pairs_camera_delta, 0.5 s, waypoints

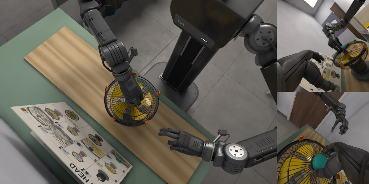R -21 14 796, -10 39 92, 62 75 -25, 39, tips 13 12 104, 20 64 105, 4 64 105, -9 36 47, -18 35 43. L 106 154 714, -61 11 78, 71 51 49, 69, tips 13 2 104, 20 -80 105, 5 -80 106, -8 -34 55, -18 -33 50. Base. Camera 947, 10 -38 -92

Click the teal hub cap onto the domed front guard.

R: position x=+0 y=-1 z=-4 rotation rx=+0.3 ry=+0.1 rz=+0.0 grip=-15 thumb thumb_x=+4 thumb_y=+31 thumb_z=-9 index index_x=-2 index_y=-16 index_z=-4 middle middle_x=+0 middle_y=-15 middle_z=-4 ring ring_x=+0 ring_y=+0 ring_z=+0 little little_x=+0 little_y=+0 little_z=+0 | L: position x=-1 y=+1 z=+0 rotation rx=+0.0 ry=+0.1 rz=+0.0 grip=+1 thumb thumb_x=-1 thumb_y=+0 thumb_z=+0 index index_x=+0 index_y=+0 index_z=+0 middle middle_x=+0 middle_y=+1 middle_z=+0 ring ring_x=+0 ring_y=+0 ring_z=+0 little little_x=+0 little_y=+0 little_z=-1 | base forward=+0 left=+0 turn_left=+0.0
